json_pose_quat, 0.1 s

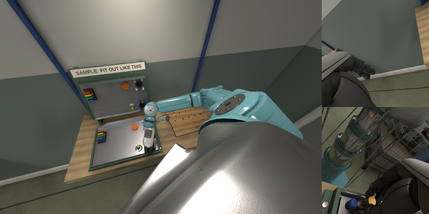R 288 -214 57, 3 2 -100, -48 88 1, 6, tips 13 35 124, 24 58 125, 6 56 124. L 362 302 255, 0 0 -100, -100 0 0, 96, tips 15 12 123, 21 -106 124, 4 -106 125. Base. Head -50 46. Camera 84 -62 633, 45 -53 -72, -76 -65 0
{"right": {"position": [0.288, -0.214, 0.057], "rotation": [0.015, -0.247, 0.969, 0.007], "gripper": 0.006, "thumb": [0.013, 0.035, 0.124], "index": [0.024, 0.058, 0.125], "middle": [0.006, 0.056, 0.124]}, "left": {"position": [0.362, 0.302, 0.255], "rotation": [0.001, 0.707, -0.707, 0.000], "gripper": 0.096, "thumb": [0.015, 0.012, 0.123], "index": [0.021, -0.106, 0.124], "middle": [0.004, -0.106, 0.125]}, "base": [0.000, 0.000, 0.000], "head": [-0.869, 0.804]}

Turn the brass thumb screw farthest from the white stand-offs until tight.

{"right": {"position": [0.287, -0.214, 0.057], "rotation": [0.013, -0.014, 1.000, 0.011], "gripper": 0.000, "thumb": [0.017, 0.051, 0.119], "index": [0.022, 0.049, 0.122], "middle": [0.005, 0.052, 0.122]}}
